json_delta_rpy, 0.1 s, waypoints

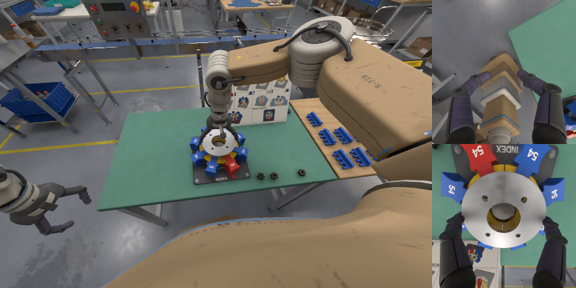R 438 -141 124, 0 0 -100, 18 98 0, 126, tips 0 -79 143, 0 78 144. L 289 347 152, 0 0 -100, 83 -56 0, 47, tips 0 32 146, 0 -32 146. Base. Head -17 54. Camera 87 -20 619, 55 -17 -82, -30 -95 0

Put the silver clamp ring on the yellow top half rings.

{"right": {"position": {"x": 0.9, "y": -0.9, "z": -4.3}, "rotation": {"roll": 0.1, "pitch": -0.4, "yaw": 0.8}, "thumb": {"thumb_x": 0.0, "thumb_y": 22.0, "thumb_z": 6.4}, "index": {"index_x": 0.0, "index_y": -33.1, "index_z": 8.0}}, "left": {"position": {"x": 0.1, "y": 0.1, "z": -0.1}, "rotation": {"roll": 0.0, "pitch": 0.0, "yaw": 0.3}, "thumb": {"thumb_x": 0.0, "thumb_y": -0.1, "thumb_z": 0.0}, "index": {"index_x": 0.0, "index_y": -1.0, "index_z": 0.0}}, "head": {"pan": 0.1, "tilt": 0.0}}
